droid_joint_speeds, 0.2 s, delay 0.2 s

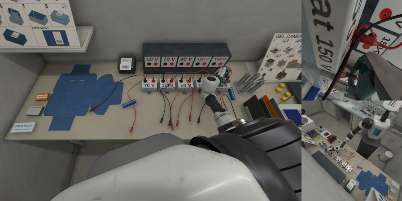R joints 4 33 58 -54 -51 32, 373 -675 85, -31 -89 -34, 94 -34 4, 0, tips 17 36 107, 18 55 110, 7 45 62, -10 44 55, -22 42 50. Torso joints 429. Base. Head -20 60. Camera 54 -28 714, 46 -17 -87, -34 -94 0

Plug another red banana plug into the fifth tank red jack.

[0.00, 0.00, 0.00, 0.00, 0.00, 0.00, 1.00, 0.008, 0.032, -0.032, 0.007, -0.031, -0.037, 0.000, 0.000, 0.000, 0.000, 0.000, 0.000, -0.002, 0.000, 0.006, 0.000, 0.000, 0.000, 0.00, 0.00, 0.00]
